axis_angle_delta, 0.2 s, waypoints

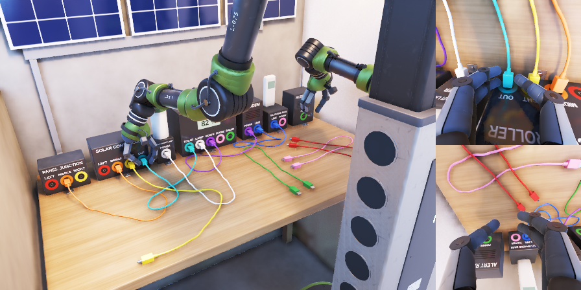R 420 -234 131, 17 0 -99, 0 100 0, 29, tips 0 -24 145, 12 23 146, -12 23 147. L 550 380 46, 8 -11 -99, 5 99 -10, 22, tips 0 19 144, 12 -20 147, -12 -20 147. Base. Camera -448 605 584, 80 -40 -45, -47 -88 -4

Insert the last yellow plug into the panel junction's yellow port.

right position: 0.0 0.0 0.0; gripper: 2.9; thumb: 0.0 0.0 0.0; index: 0.0 0.0 0.0; middle: 0.0 0.0 0.0
left position: 0.0 0.0 0.0; gripper: 2.5; thumb: 0.0 0.3 0.1; index: 0.0 0.0 0.0; middle: 0.0 0.0 0.0
base: 0.0 0.0 0.0
